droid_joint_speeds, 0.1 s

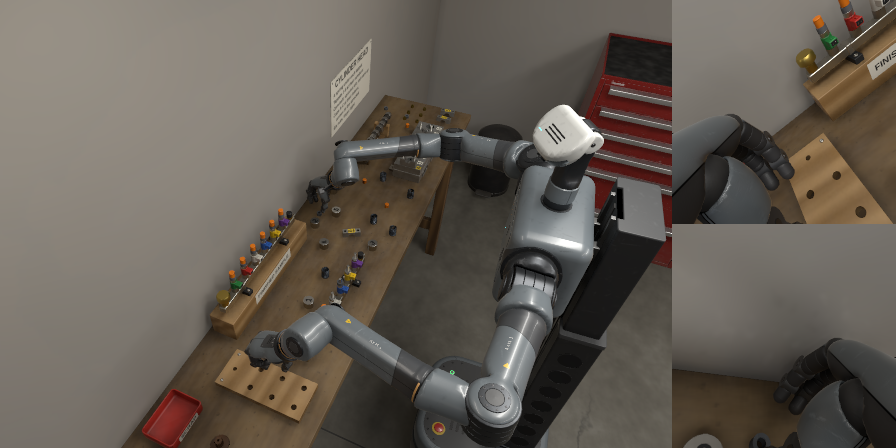R joints 60 42 -52 67 -143 71 -107, 721 -185 40, 7 8 -99, 83 -56 1, 40, tips 17 18 124, 26 75 125, 6 75 125, -13 40 67. L joints 4 93 -5 108 81 -52 19, 560 463 161, 0 0 -100, -100 7 0, 41, tips 17 -18 124, 26 -75 124, 6 -76 125, -13 -40 67. Torso joints 663. Base. Camera 211 963 1194, 26 -66 -71, -93 -36 0

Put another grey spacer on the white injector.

[0.10, -0.09, -0.10, -0.16, 0.11, 0.04, -0.44, 0.58, 0.000, 0.000, 0.000, 0.000, 0.000, 0.000, 0.000, 0.000, 0.000, 0.000, 0.000, 0.000, 0.00, 0.00, 0.00, 0.01, 0.00, 0.00, 0.01, 0.57, 0.000, 0.000, 0.000, 0.000, 0.000, 0.000, 0.000, 0.000, 0.000, 0.000, 0.000, 0.000, 0.000, 0.000, 0.000, 0.00]
